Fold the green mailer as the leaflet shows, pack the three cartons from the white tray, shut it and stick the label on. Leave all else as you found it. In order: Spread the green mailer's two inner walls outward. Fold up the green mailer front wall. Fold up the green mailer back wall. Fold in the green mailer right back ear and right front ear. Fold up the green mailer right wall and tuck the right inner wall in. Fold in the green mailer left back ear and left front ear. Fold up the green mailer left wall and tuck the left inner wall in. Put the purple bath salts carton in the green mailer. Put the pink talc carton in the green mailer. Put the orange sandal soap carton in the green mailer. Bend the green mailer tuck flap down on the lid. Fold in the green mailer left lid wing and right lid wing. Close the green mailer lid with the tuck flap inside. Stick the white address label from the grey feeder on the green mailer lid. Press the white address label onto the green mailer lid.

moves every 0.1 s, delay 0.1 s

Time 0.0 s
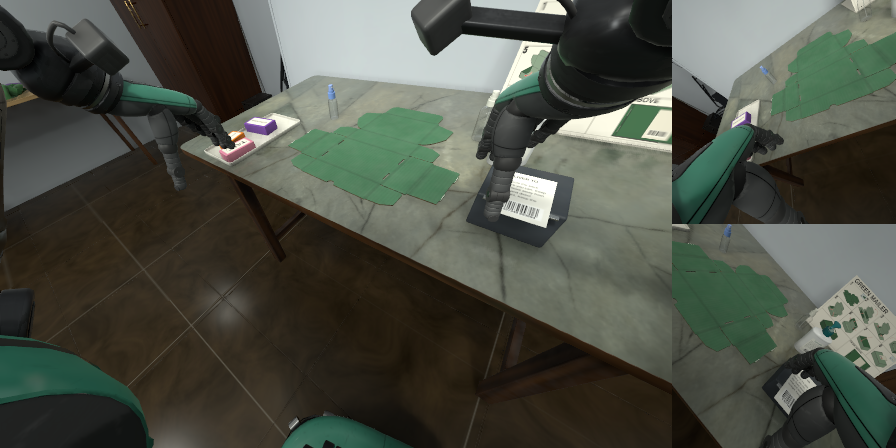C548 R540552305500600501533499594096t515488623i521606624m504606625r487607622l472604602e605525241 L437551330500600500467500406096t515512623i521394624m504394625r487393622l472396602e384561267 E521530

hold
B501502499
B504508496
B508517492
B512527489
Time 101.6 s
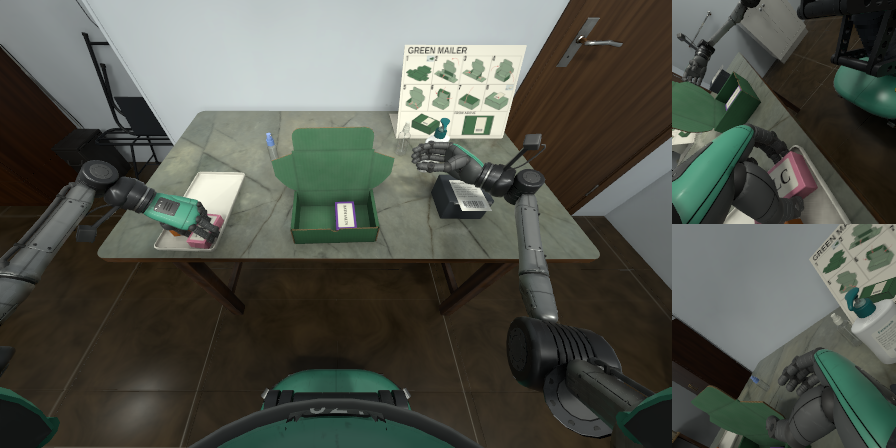C553 R551590364400509500500500600040t515519624i521575625m504575626r487575622l473577609e576597259 L410626331502599517401500512045t515485624i524425625m507425625r490460564l479461557e390579247 E500545

Lr500500497
Lr500500497l500500498
Lr500500497l500500498
hold
L500498500t500486498r500499497l500499498
L500492500
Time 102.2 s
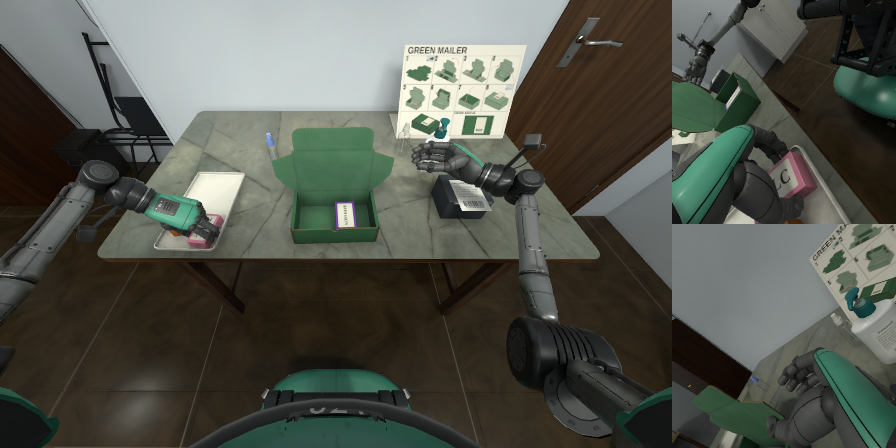C553 R551590364400509500500500600040t515519624i521575625m504575626r487575622l473577609e576597259 L410626331502599517401500512045t515485624i523425625m506425625r491460559l479461554e390579247 E500545

L501483500
L505474500500499500500r499499499l500499499
L513468500
L530469502500497500500
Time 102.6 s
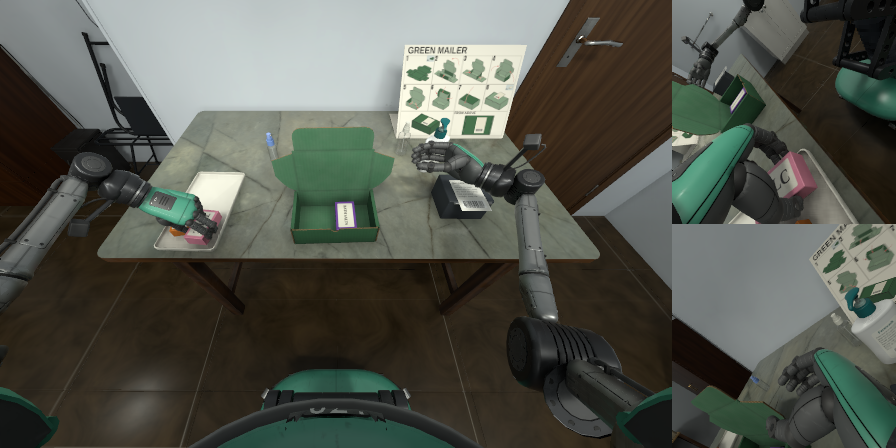C553 R551590364400509500500500600040t515519624i521575625m504575626r487575622l473577609e576597259 L411620331502599517401500511045t515485624i523425625m506425625r490459557l479460552e389578247 E500545

L546474505500496500500m500508498r500499499l500499499
L554481513500495500500
L555486522501495500500
L554490526501495500500
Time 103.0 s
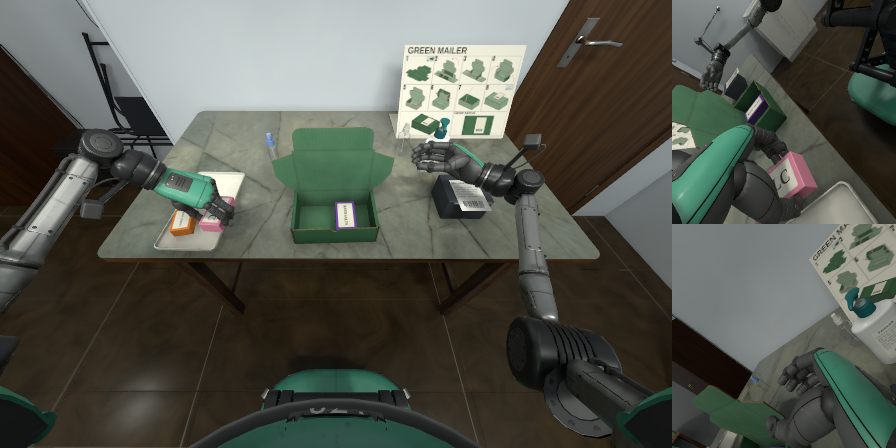C553 R551590364400509500500500600040t515519624i521575625m504575626r487575622l473577609e576597259 L427610333501599517400500506045t515485624i523425625m506425625r490458556l478459551e391579251 E500545

L554491525500495500500
L556494516500496500500
L558496507501497499500
L560499499501498499500
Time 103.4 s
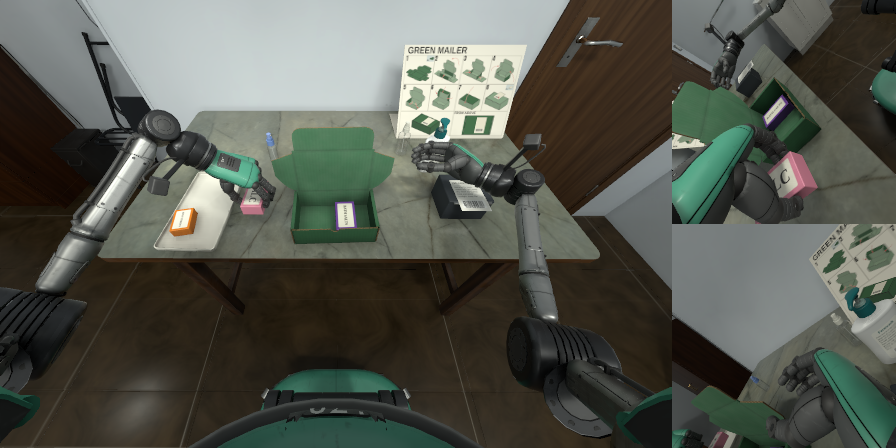C553 R551591364400509500500500600040t515519624i521575625m504575626r487575622l473577609e576597259 L450606343499599516400499499045t515485624i523425625m506425625r490458556l478458551e402581263 E500545

L560500496501498500500
L560501494
L557502495
L539511497
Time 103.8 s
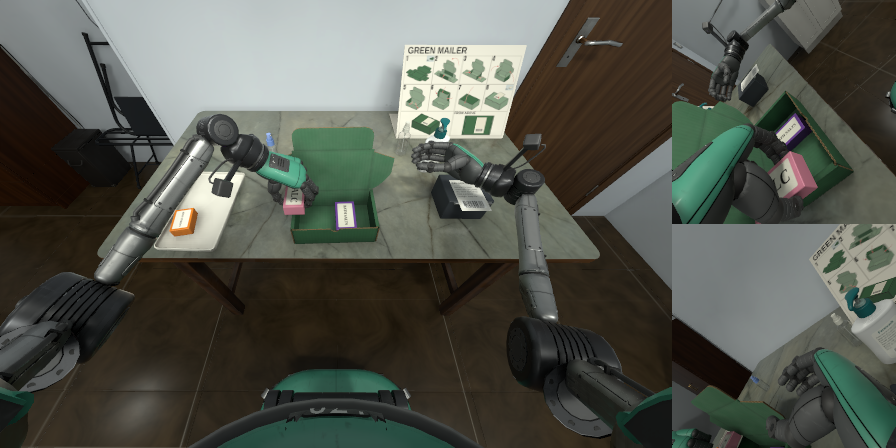C553 R551590364400509500500500600040t515519624i521575625m504575626r487575622l473577609e576597259 L475607343499599517400499496045t515485624i523425625m506425625r490458556l478458551e413585269 E500545

L518522498
L504528499
L500528500
L499528500
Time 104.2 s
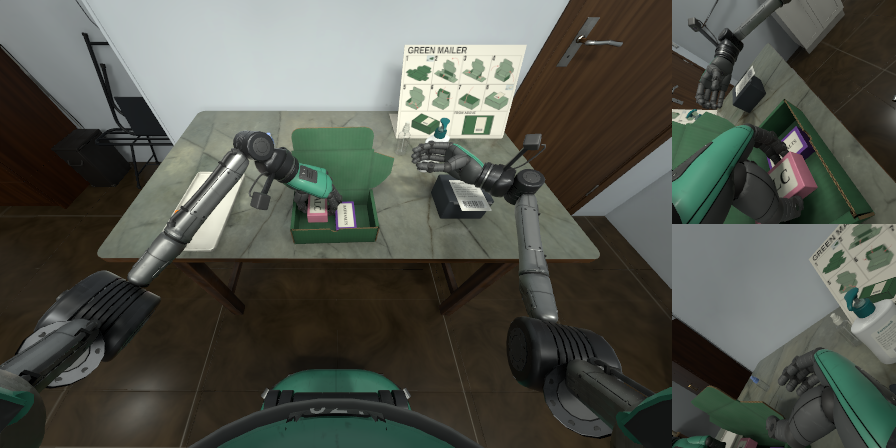C553 R551590364400509500500500600040t515519624i521575625m504575626r487575622l473577609e576597259 L486615342499599517400500496045t515485624i523425625m506425625r490458556l478458551e419587269 E500545

L500527499
L500521500
L500514500
L499507500
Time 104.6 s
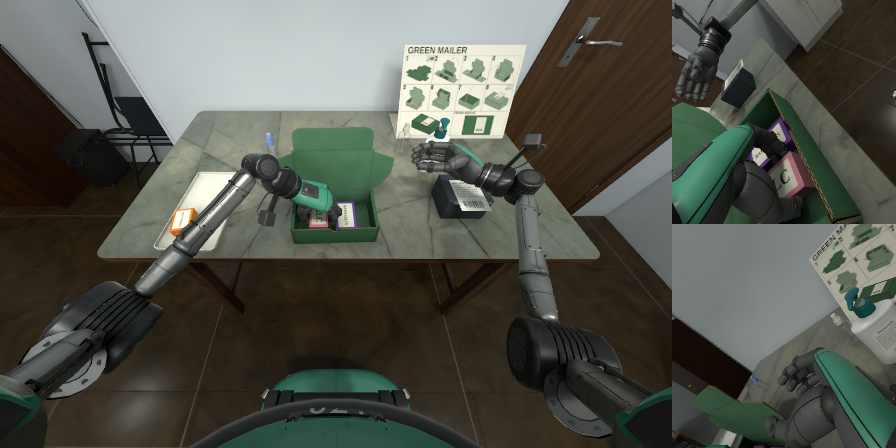C553 R551590364400509500500500600040t515519624i521575625m504575626r487575622l473577609e576597259 L486626342499599517400500497045t515485624i523425625m506425625r490458556l478458551e419590267 E500545

hold
hold
hold
Lt500493499i500503499m500504499
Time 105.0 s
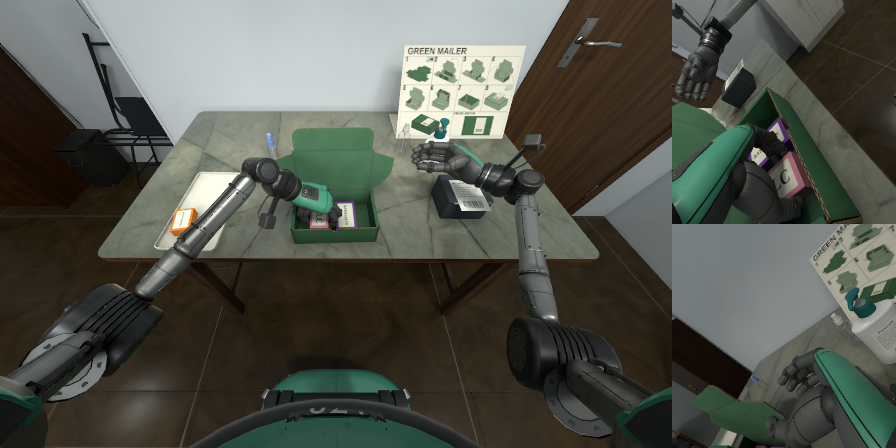C553 R551590364400509500500500600040t515519624i521575625m504575626r487575622l473577609e576597259 L486626342501598518400501497045t515485624i523425625m506426625r490458556l478458551e420590267 E500545

Lt500499500i500500501m500499500
Lt500501500i500499500
Lt500501500i500498500m500498500
Lt500502500i500498499m500497500
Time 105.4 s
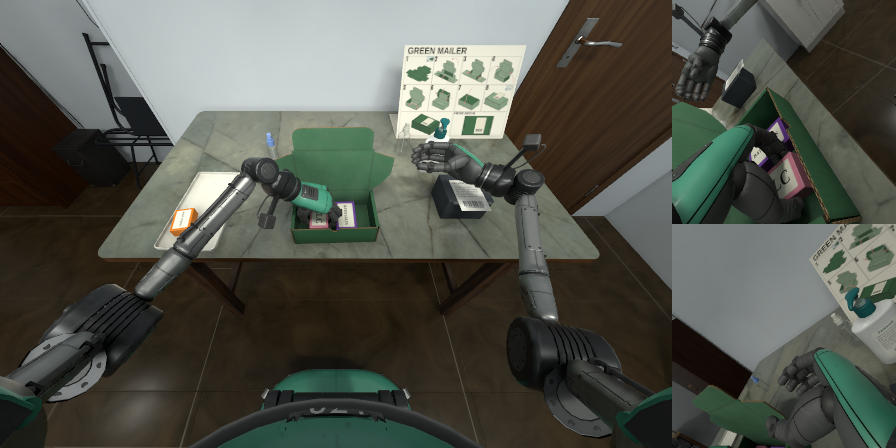C553 R551590364400509500500500600040t515519624i521575625m504575626r487575622l473577609e576597259 L486626342501598518400502497048t515487624i523424626m506425625r490458556l478458551e419590266 E500545

Lt500502500i500497500m500496501
Lt500508500i500491500m500488501r500500503l500500502
Lt500510500i500488500m500482501r500501504l500501503
Lt500506500m501480500r500502507l501502506
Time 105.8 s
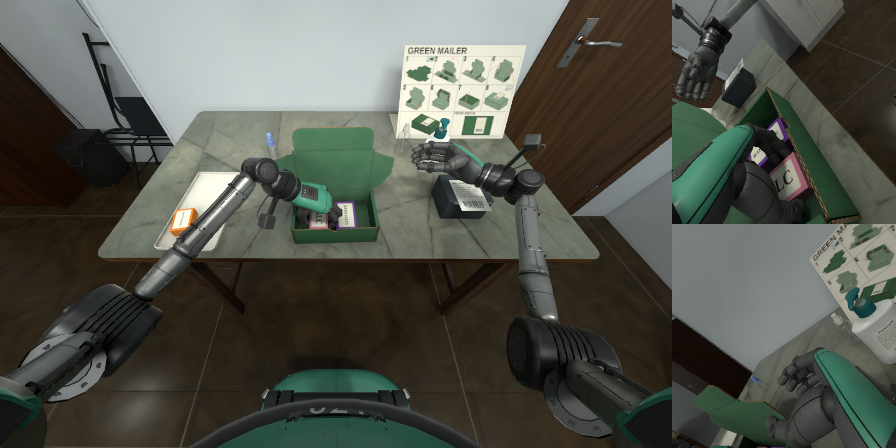C553 R551590364400509500500500600040t515519624i521575625m504575626r487575622l473577609e576597259 L486626342501598518400501497054t515490624i523420625m506423625r490458557l478458551e419590266 E500545

Lm501484500
Lm501490500r500500504l500500503
Lt500502500m501494500r500500502l500500502
L500493499m501498500r500500502l500500502
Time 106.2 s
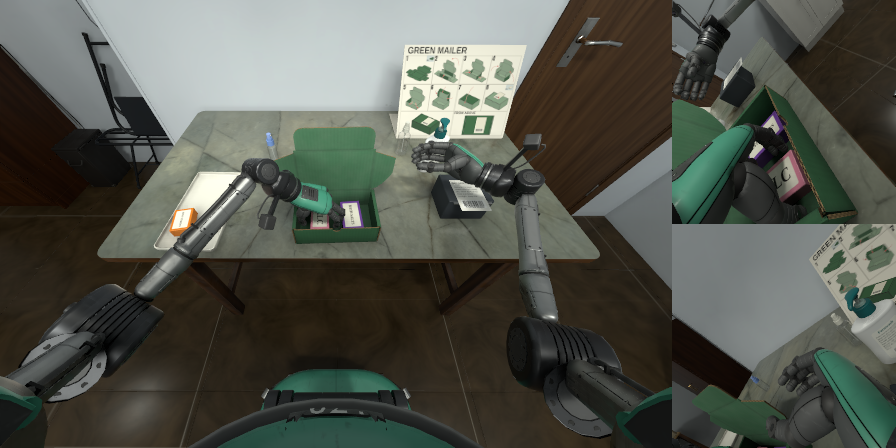C553 R551590364400509500500500600040t515519624i521575625m504575626r487575622l473577609e576597259 L486627342500598518400501496073t515495625i523410625m506404625r490460564l479460557e419590266 E500545

L500477499t501502500m501500500r500500502
L500463500m500504500
L499458500500499500500t500500499m499507500l500501501
L487467500500498500500t500499500
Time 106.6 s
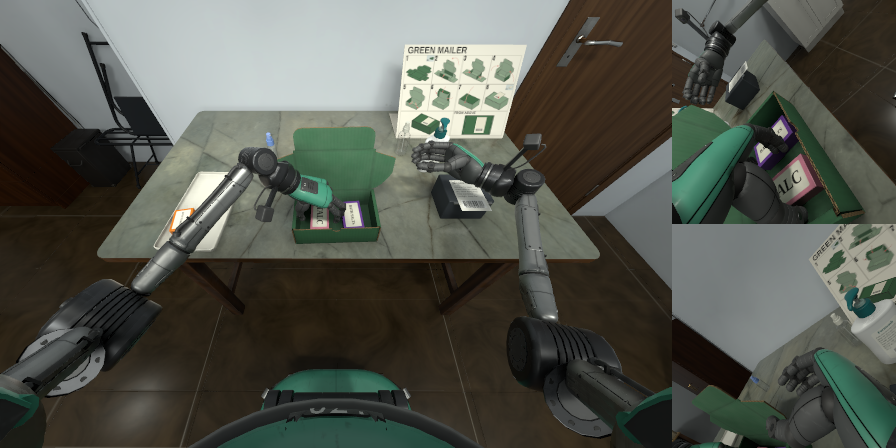C553 R551590364400509500500500600040t515519624i521575625m504575626r487575622l473577609e576597259 L486619342499598518400500496075t515497625i523410625m507404625r490460566l478460559e419589268 E500545

L465480501500495500500m500504500
L448491502499493500500
L442494502499492500500
L441494502500492500500
